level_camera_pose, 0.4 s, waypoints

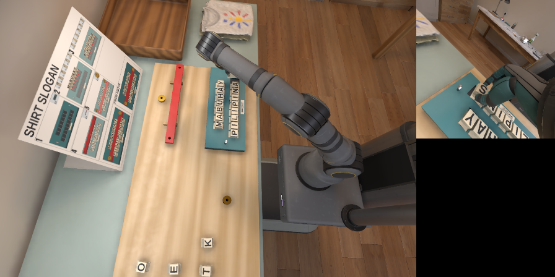R 134 647 527, -3 98 21, 99 0 12, 10, tips 13 23 104, 13 56 105, 5 37 55. Base. Camera 739, 6 93 37, 100 -7 0
R534662382497598521599500512010t500500500i500500500m500500500 B500500500

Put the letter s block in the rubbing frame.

R538666383502598520600500494000t500507499i501495498
